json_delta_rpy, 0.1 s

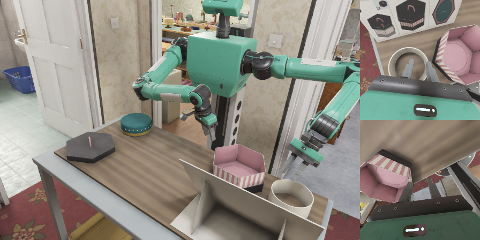R 456 195 158, -24 17 -95, -44 -90 -5, 42. L 495 552 152, 48 -26 -84, -46 -89 1, 33. Base. Camera 1329 638 753, -72 -50 -48, -59 81 4

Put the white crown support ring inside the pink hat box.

{"right": {"position": {"x": -0.4, "y": -13.5, "z": 1.4}, "rotation": {"roll": -1.3, "pitch": -3.1, "yaw": 2.0}}, "left": {"position": {"x": 1.9, "y": 22.8, "z": -1.8}, "rotation": {"roll": 1.0, "pitch": 1.9, "yaw": 1.5}}}
